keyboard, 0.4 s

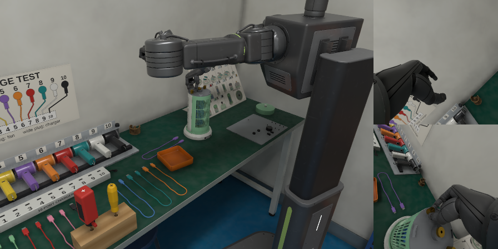R 37 524 1318, 1 100 -1, -95 1 31, 3, tips 12 27 105, 14 49 106, 6 38 63, -9 34 57, -18 34 50. L -144 352 1156, -24 91 35, 52 42 -75, 23, tips 13 -15 104, 13 -64 105, 6 -37 62, -8 -33 55, -18 -33 50. Base. Camera 1582, 1 48 88, 100 -2 0

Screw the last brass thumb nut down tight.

R> z8 thumb -2 -11 2 index -1 12 2
